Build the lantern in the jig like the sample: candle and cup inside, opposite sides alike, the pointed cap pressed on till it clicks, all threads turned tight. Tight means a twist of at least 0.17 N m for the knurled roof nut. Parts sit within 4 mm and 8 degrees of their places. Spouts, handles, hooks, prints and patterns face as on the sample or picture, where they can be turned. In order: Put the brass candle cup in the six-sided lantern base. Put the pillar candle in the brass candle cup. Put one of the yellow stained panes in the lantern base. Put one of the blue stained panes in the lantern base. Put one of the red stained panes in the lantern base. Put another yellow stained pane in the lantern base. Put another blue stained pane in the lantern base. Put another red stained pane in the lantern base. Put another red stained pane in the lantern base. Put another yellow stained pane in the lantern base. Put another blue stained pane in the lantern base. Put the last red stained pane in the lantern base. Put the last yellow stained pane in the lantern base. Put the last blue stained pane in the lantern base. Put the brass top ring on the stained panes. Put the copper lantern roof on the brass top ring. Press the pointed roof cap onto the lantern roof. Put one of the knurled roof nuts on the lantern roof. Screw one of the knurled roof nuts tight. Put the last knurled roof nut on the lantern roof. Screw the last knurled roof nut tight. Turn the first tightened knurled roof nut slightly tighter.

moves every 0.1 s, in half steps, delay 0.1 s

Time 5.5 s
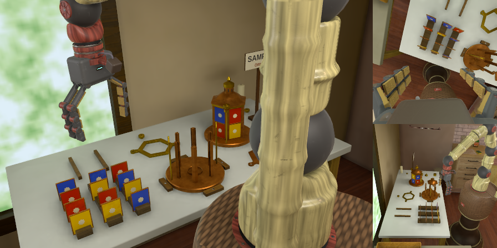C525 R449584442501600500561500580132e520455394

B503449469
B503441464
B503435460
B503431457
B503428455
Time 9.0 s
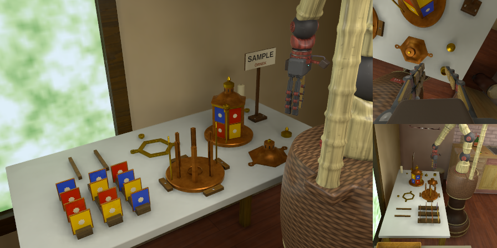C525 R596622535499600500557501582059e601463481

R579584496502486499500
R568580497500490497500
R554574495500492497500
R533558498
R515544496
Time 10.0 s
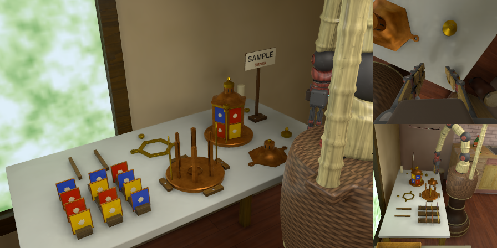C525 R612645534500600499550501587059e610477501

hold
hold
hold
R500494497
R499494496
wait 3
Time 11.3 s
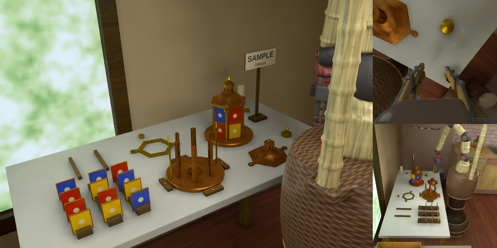C525 R620640538500600500540500592059e614475498

R582506533502474499500
R560520523502480499500
R534524512500486497500
R514518502
R503510498
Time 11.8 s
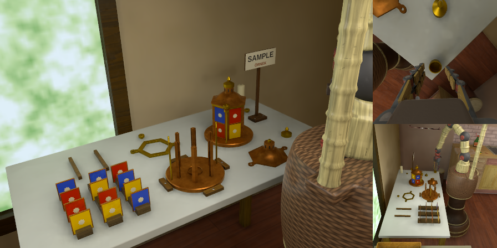C525 R633645543500600500525500597059e622479503

R500502497
hold
hold
hold
R499506498
R497514500
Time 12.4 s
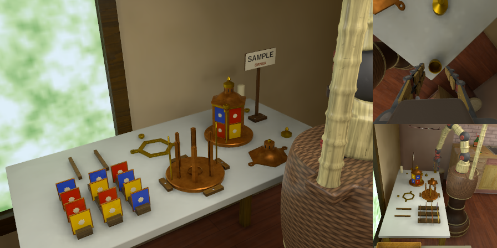C525 R633646543500600500525499597059e622480504

R499522498
R500524500501500502479
R500520497
R499512498500500500500
hold
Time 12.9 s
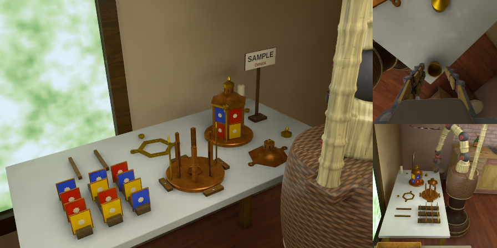C525 R633651544500600500525500597059e624484508

hold
hold
R500498497
hold
hold
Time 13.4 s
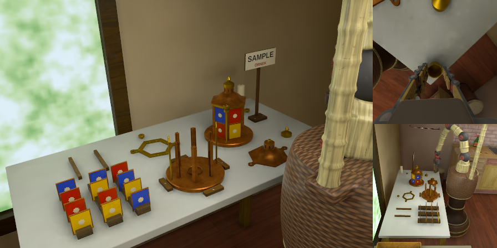C525 R633652544500600500525500597041e623485508

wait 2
R499492498
R498484497
R491468494
R479454488
R453440480500498500500
R428436471
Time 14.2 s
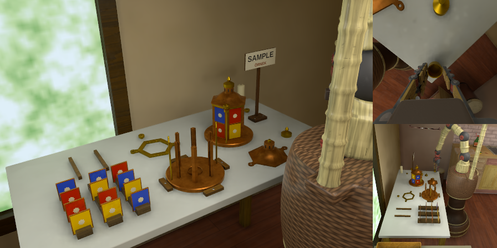C525 R630645543500600501525499597041e619478502

R410438467500498500500
R404442465501496502500
R402446463500496503500
R401448461500496503500
R401450461498494501500
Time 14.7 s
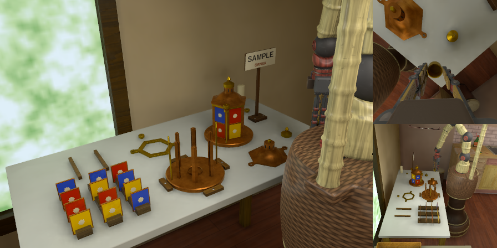C525 R608631534501600501522499597041e605467486

R398450461498492501500
R397452459498492504500
R397456459498492504500
R397458462500492503500
R397458462500492503500
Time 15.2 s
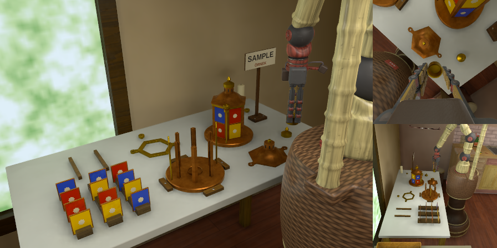C525 R582619524501600501516499599041e595460471

R396460461498490504500
R396460461498490504500
R396464461497490502500
R396464461498492504500
R394466462498492504500
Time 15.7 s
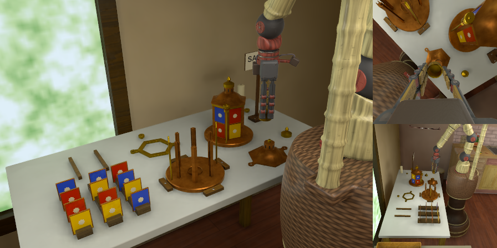C525 R556610514501600501508499600041e590457461

R396468461500492503500
R394472459498492501500
R393476460497494502500
R393482460497494502500
R393486460
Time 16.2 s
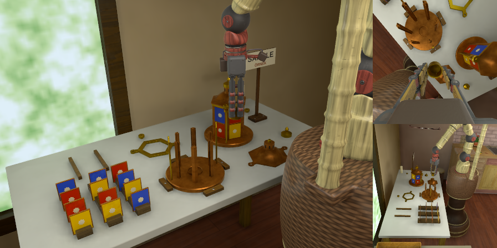C525 R529604504501600501502499600041e582457459

R393496460500496503500
R394506462
R408530467
R427552472498498504500
R458580484
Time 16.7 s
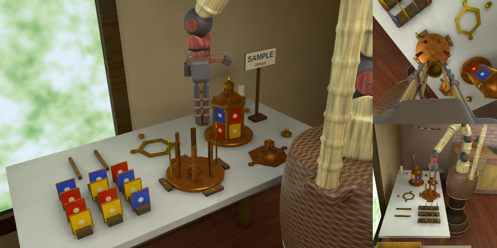C525 R504607495501600501500499600041e565462461

R482596493
R500608500
R503610500
R503598500
R502580499
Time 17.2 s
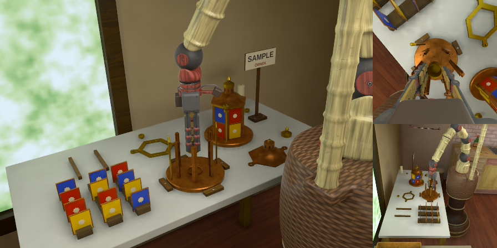C525 R500632493500600500499500600041e549476469

R503552500
R504532499
R503512500
hold
R503498500
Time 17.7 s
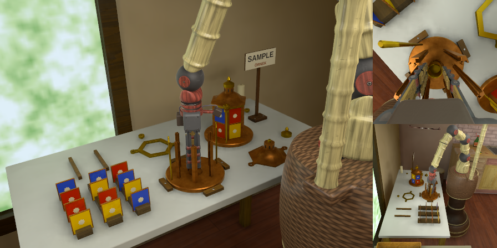C525 R500643493500600500499500600041e544481471

hold
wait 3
R506496501
hold
hold
hold
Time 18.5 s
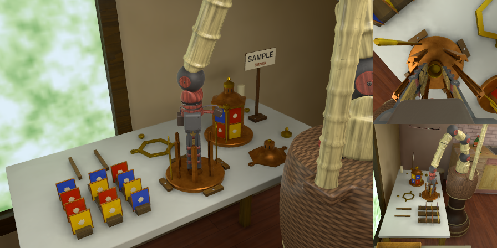C525 R500643494500600500499500600041e544481472

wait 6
R504504502
R506510505
R506514505
R502512503
R501512502
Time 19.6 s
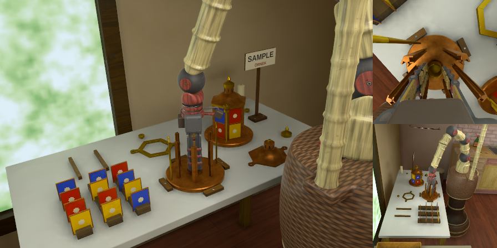C525 R501646495500600500499500600041e543483473

R502510499
R503506500
hold
hold
R502498499500500500512
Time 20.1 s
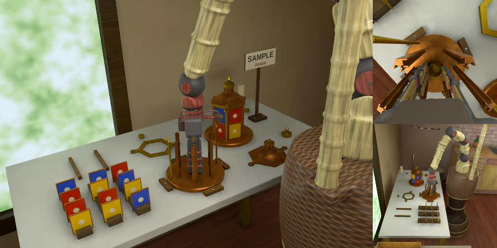C525 R501648495500600500499500600041e542484474

hold
hold
hold
hold
hold
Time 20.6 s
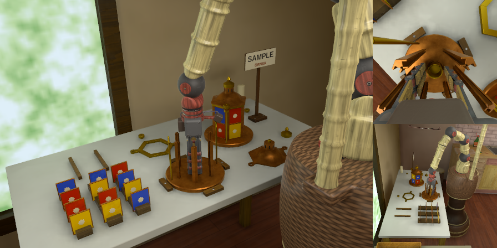C525 R501648495500600500499500600053e541484474

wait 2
R503480500
R503462500
R503430500
R503406498
R503388498
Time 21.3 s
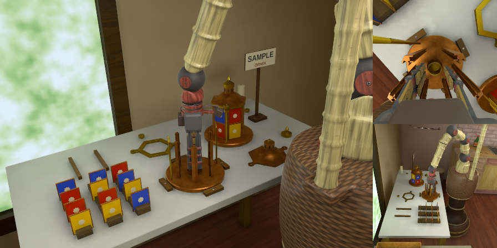C525 R501639495500600500499500600053e549476470

R503382500500500500496
R505382506
R508384517
R519396538
R528408561
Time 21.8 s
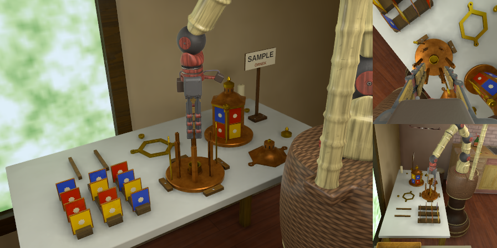C525 R502610497499600501499499600049e566463463

R535424581
R538436591
R542450596500500497500
R543458600
R545466604
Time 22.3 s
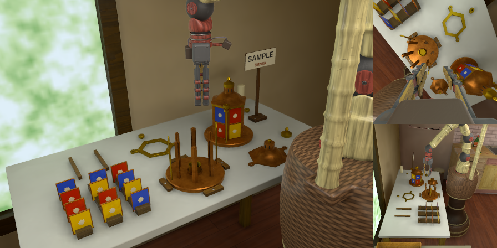C525 R510594518499600500499500600049e574459467

R545468606
R546474605
R547480607
R547484607
R547486607502502499500
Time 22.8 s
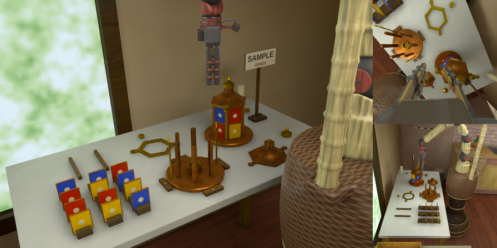C525 R520588545499600499499501600049e576461478

R547490607
R546494608
R546498608
R547502607
R547504607
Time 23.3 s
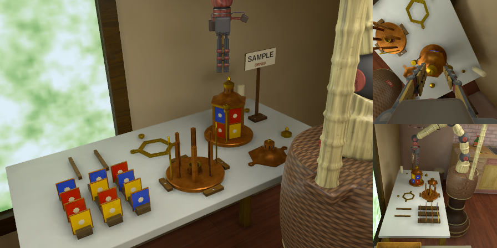C525 R531586572500600499499501600049e577468494

R546506605
R546512605
R546516605
R545520604
R544524602
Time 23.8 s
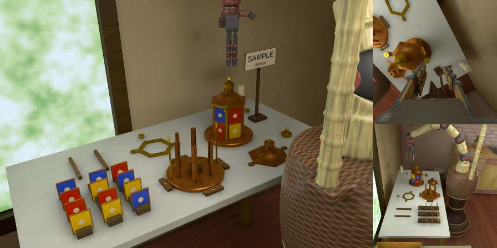C525 R542590600500600499499501600049e578479512

R543530600
R541536599
R538546594
R537556590
R533568580
